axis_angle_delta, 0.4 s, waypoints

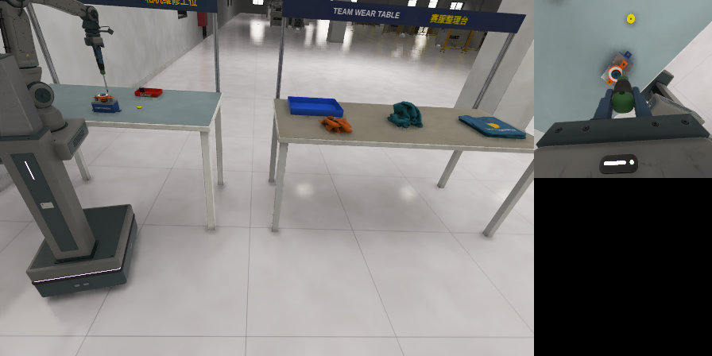R 400 -209 1139, 0 2 -100, -86 -52 -1, 31. Base. Camera -1375 -693 1476, 80 -24 -55, -25 -97 6

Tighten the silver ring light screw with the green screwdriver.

position: -0.4 -0.1 -1.2; rotation: -0.66 -0.18 0.73 1.5; gripper: 2.2
base: 0.0 0.0 0.0
